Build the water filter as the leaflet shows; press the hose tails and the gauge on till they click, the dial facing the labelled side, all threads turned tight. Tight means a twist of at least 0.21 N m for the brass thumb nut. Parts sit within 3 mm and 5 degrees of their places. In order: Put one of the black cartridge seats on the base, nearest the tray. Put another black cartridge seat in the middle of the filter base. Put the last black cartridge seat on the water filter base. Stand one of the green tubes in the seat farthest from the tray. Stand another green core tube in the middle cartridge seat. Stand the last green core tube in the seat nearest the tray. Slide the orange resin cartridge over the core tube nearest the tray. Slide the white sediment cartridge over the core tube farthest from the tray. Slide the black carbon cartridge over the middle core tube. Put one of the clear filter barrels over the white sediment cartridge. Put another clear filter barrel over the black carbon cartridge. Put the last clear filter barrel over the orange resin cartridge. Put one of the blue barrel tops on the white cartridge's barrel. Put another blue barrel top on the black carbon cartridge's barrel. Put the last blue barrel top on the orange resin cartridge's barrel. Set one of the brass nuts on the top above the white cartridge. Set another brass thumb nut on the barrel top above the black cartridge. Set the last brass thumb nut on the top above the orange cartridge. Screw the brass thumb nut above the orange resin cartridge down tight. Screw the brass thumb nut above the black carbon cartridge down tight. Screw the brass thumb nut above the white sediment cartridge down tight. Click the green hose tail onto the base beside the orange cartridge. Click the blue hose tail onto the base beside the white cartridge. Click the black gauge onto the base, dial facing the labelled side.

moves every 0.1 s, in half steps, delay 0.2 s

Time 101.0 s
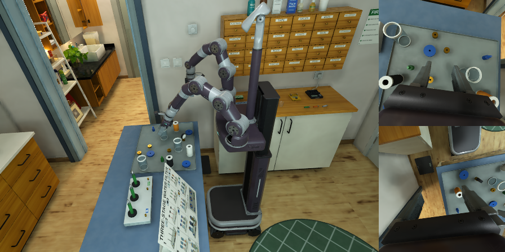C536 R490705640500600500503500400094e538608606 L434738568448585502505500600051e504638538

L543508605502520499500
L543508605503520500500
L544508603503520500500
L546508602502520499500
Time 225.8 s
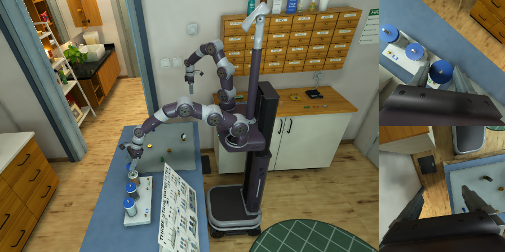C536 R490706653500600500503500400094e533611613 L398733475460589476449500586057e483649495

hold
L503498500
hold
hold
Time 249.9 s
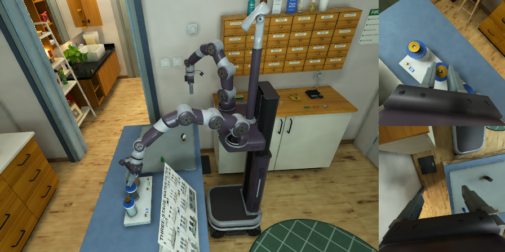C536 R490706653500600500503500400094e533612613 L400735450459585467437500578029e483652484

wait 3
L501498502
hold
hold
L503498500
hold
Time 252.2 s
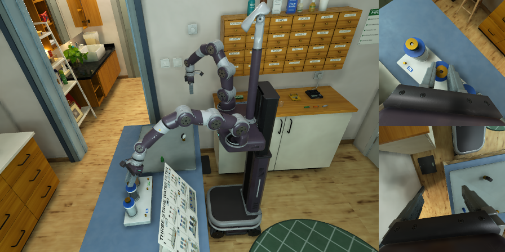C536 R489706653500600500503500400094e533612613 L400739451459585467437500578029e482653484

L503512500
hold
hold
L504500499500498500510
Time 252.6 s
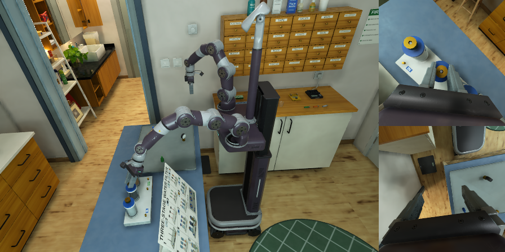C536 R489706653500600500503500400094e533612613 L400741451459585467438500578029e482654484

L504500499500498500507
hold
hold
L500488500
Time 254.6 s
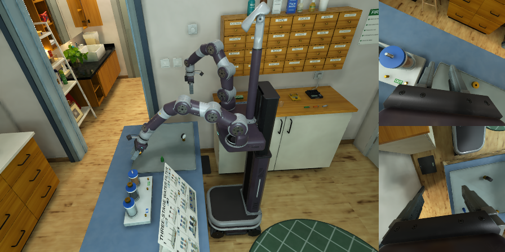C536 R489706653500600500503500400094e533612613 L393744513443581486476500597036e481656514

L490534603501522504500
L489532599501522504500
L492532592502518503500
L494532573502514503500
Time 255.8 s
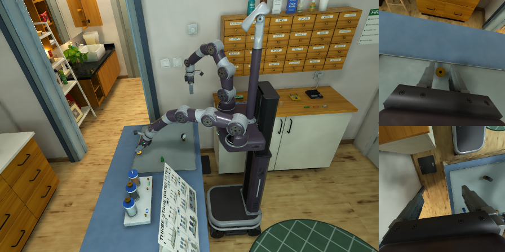C536 R489706653500600500503500400094e534612613 L389765551438578501502500600036e479681530

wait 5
L502496496
hold
hold
L503498498
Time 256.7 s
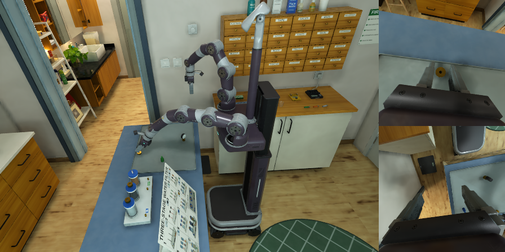C536 R490706653500600500503500400094e533612613 L389765551437578501502500600036e479680530

hold
L503508498
L503526500
L503538500
L502534499
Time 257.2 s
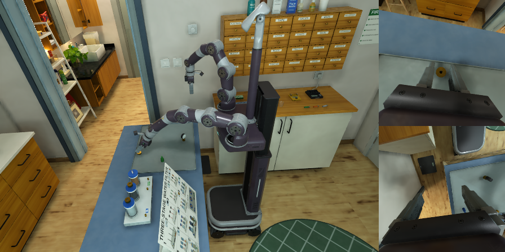C536 R490706653500600500503500400094e533612613 L389768551437578501502500600036e479683530

L502522499
hold
L503500498
hold
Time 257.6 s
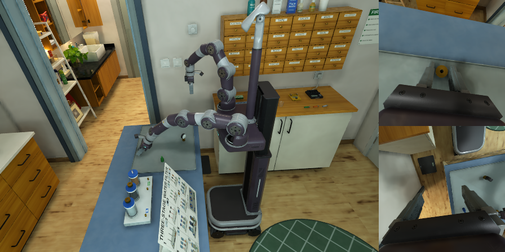C536 R489706653500600500503500400094e533612613 L389774551438578501502500600036e479689530

L503498498500500500495
hold
L503498498500500500495
hold
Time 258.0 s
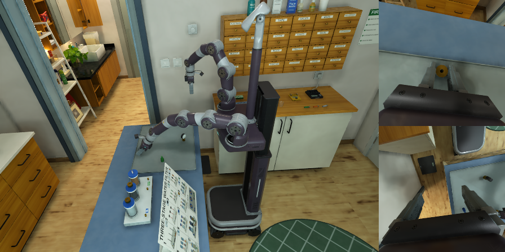C536 R490706653500600500503500400094e533612613 L389774551438578501502500600031e479689530

L502498499500500500495
hold
L503498498
hold
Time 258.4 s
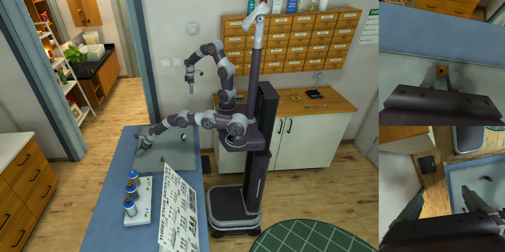C536 R490706653500600500503500400094e533612613 L389774551438578501502500600028e479689530

hold
L503474490
L505452479500496500500
L509442457502490499500
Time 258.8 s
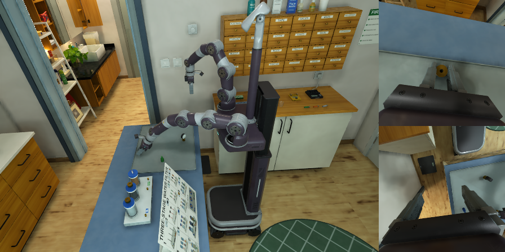C536 R489706653500600500503500400094e533612613 L389772551438578501502500600028e479687530

L511446433502486499500
L514446414500482500500
L516448402500480500500
L516448398500478500500
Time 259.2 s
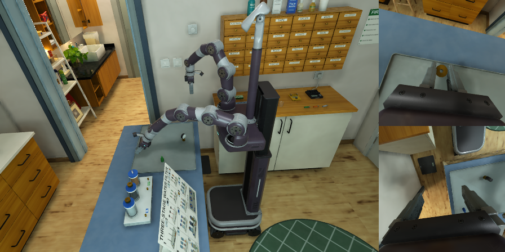C536 R490706653500600500503500400094e533612613 L390761538438578496492499600028e479672524

L516448398499478498500
L516448398499478498500
L514446396499478498500
L516448398500478500500
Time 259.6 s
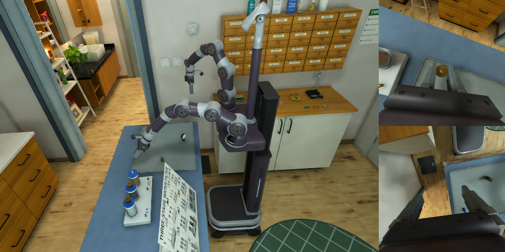C536 R489706653500600500503500400094e533612613 L393750517439578486477499597028e481659515

L516448398500478500500
L516448398499478498500
L515448401499478498500
L514452409500480500500
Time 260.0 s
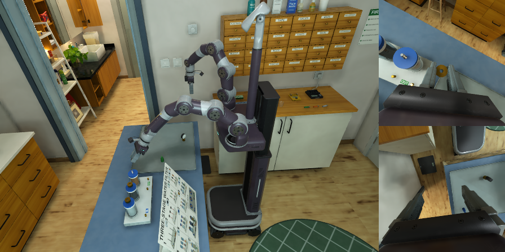C536 R490706653500600500503500400094e533612613 L396738493443579476460500592028e484650505

L513460422500482500500
L510480439498486501500
L509500457498490501500
L504514478
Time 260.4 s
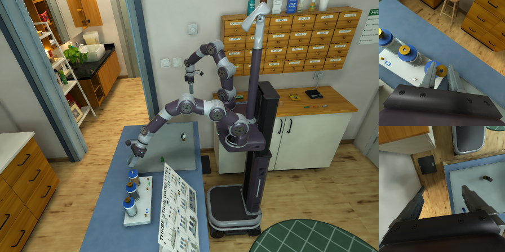C536 R490706653500600500503500400094e533612613 L398732477446578469450500587028e486645498

L501520492
L500514497
L503504498500500500500
hold
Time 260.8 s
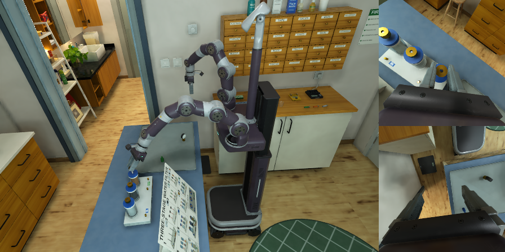C536 R489706653500600500503500400094e533612613 L398735475446578468449500586028e485647497

hold
L503498500
hold
hold
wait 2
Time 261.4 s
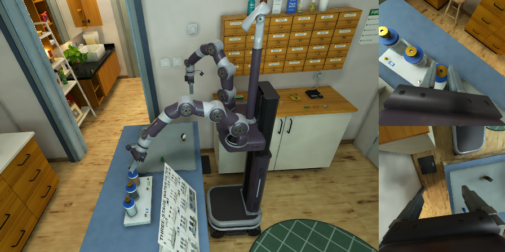C536 R490706653500600500503500400094e533612613 L398735476446578468449500586028e485647497

hold
L503498500
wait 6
L503504500
L503512500
L503514500
L503512500
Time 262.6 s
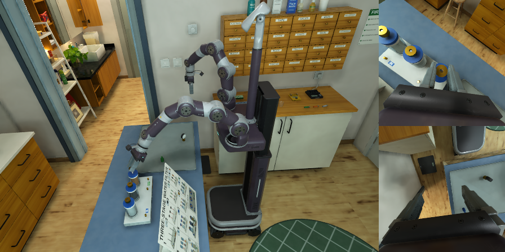C536 R490706653500600500503500400094e533612613 L398737476447578468449500586028e485648497

hold
L502500499
hold
hold
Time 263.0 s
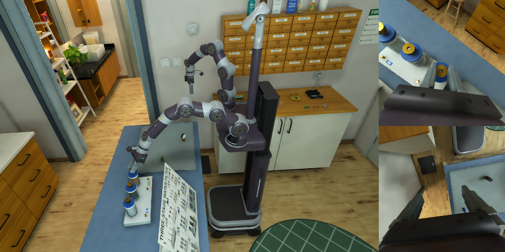C536 R490706653500600500503500400094e533612613 L398739476447578468449500586028e484649497

hold
L502506499
L502514499
L502510499
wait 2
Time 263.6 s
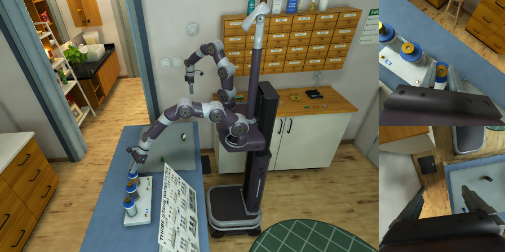C536 R490706653500600500503500400094e533612613 L398740476446578468449500586029e484651497

L502502499500500500510
L502502499500500500507
hold
hold
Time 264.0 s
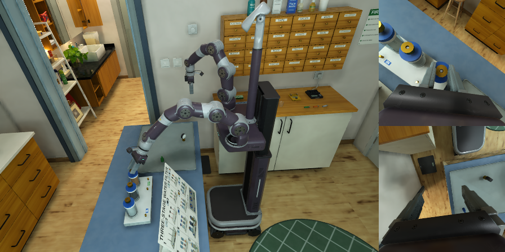C536 R490706653500600500503500400094e533612613 L398741476447578468449500586035e483651497

hold
hold
R503494500 L504494499
R502486499e497484502 L503484500e497484500
R502472499e497468502 L502470499e496470501
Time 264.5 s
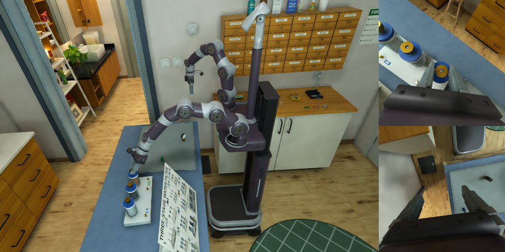C536 R490705653500600500503500400094e534612613 L398740476446578468449500586035e484651497

R503458498e497456502 L502458499e496458501
R503448498e498450501 L504450499e497452500
R502440499e502448499 L503440500e500446500
R503440500e502450499 L502440499e500448500
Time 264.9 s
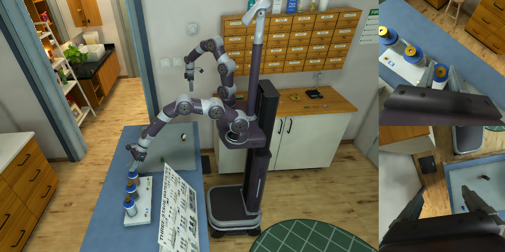C536 R489697653500600500503500400094e533603613 L398732476446578468449500586035e483642497

R503448500e500454500 L503448498e500452500
R502454499e498456501 L503452498e500456500
R502456499e498458501 L502458499e498460501
R503456498e500458500 L502456499e498460501
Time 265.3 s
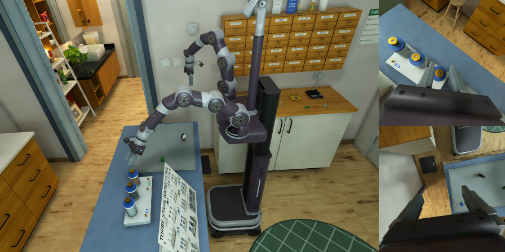C536 R489685653500600500503500400094e534592613 L398721476446578468449500586035e483631497

R503456498e500458500 L503456500e500458500
R502456499e498458501 L504456499e500458500
R503462500e495460503 L504462499e497464500
R503474500e493466505 L502474499e496474501
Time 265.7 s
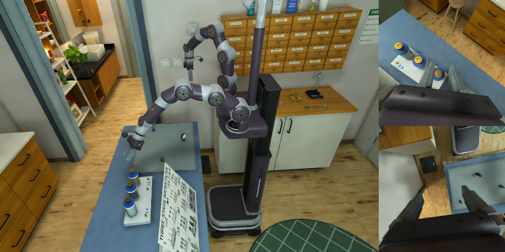C536 R489676653500600500503500400094e534583612 L398711476446578468449500586035e483621497

hold
hold
hold
hold
